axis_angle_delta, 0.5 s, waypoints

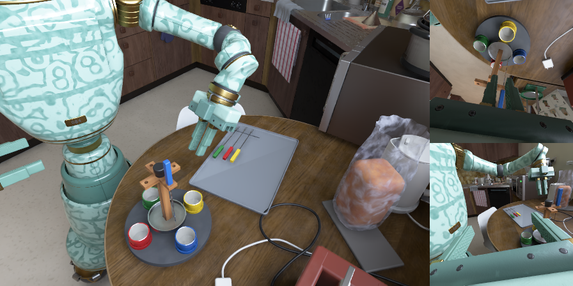R 376 -107 262, -22 97 -7, 97 22 11, 110. L 513 224 237, 8 -52 -85, 97 23 -5, 16. Base. Camera 938 8 648, -65 41 -64, 52 85 1

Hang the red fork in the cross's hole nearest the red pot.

right position: 0.0 0.0 0.0
left position: -8.0 10.5 -6.8; rotation: 0.92 0.35 0.17 34.1
